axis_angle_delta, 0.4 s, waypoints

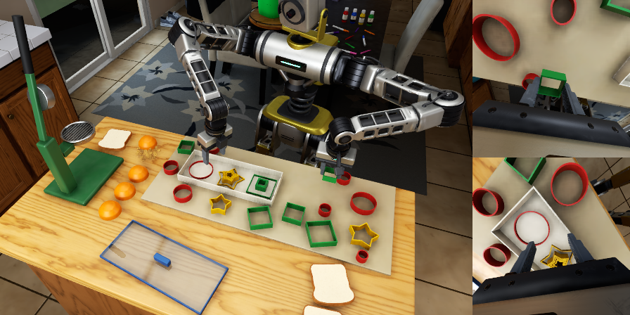R 451 -99 1014, -3 -11 -99, -97 26 0, 63. L 317 271 1018, -18 -3 -98, 21 -98 -1, 43. Base. Camera 1139 438 1843, -60 -39 -69, -54 84 -1

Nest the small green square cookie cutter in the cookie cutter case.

right position: -1.5 -8.1 -0.1; rotation: 0.12 -0.05 -0.99 26.4
left position: 8.1 -11.9 0.0; rotation: -0.68 -0.71 0.17 0.4; gripper: 3.3
base: 0.0 0.0 0.0
